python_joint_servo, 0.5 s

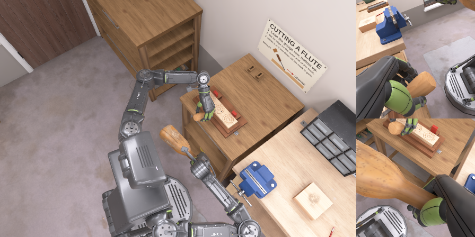R joints 81 23 -77 134 73 -86 91, 270 35 1039, -40 14 -91, 86 41 -31, 0, tips 13 49 119, 21 45 123, 5 35 117, -11 44 118, -27 47 109. L joints 71 62 -74 85 123 -83 -51, 421 277 983, -36 -9 -93, -22 97 0, 31, tips 16 -25 124, 22 -71 125, 4 -71 125, -12 -67 121, -28 -67 109. Torso joints 463. Base. Camera 107 -254 2278, 14 39 -91, 93 -37 -2
right.servo_j([1.420, 0.406, -1.339, 2.337, 1.270, -1.507, 1.591])
right.gripper.move(0.000)
right.move_thumb(0.013, 0.049, 0.119)
right.move_index(0.021, 0.045, 0.123)
right.move_middle(0.005, 0.035, 0.117)
right.move_ring(-0.011, 0.044, 0.118)
right.move_little(-0.027, 0.047, 0.109)
left.servo_j([1.239, 1.077, -1.293, 1.486, 2.152, -1.441, -0.890])
left.gripper.move(0.031)
left.move_thumb(0.016, -0.025, 0.124)
left.move_index(0.022, -0.071, 0.125)
left.move_middle(0.004, -0.071, 0.125)
left.move_ring(-0.012, -0.067, 0.121)
left.move_little(-0.028, -0.067, 0.109)
torso.move(0.463)
base.move(0.000, 0.000, 0.000)

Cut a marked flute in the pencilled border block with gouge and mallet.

right.servo_j([1.415, 0.415, -1.331, 2.341, 1.269, -1.497, 1.598])
right.move_thumb(0.022, 0.079, 0.101)
right.move_index(0.016, 0.011, 0.099)
right.move_ring(-0.011, 0.043, 0.119)
right.move_little(-0.027, 0.048, 0.108)
left.servo_j([1.231, 1.080, -1.297, 1.497, 2.137, -1.425, -0.880])
left.gripper.move(0.016)
left.move_thumb(0.018, -0.073, 0.099)
left.move_index(0.020, -0.041, 0.114)
left.move_middle(0.004, -0.053, 0.119)
left.move_ring(-0.012, -0.060, 0.119)
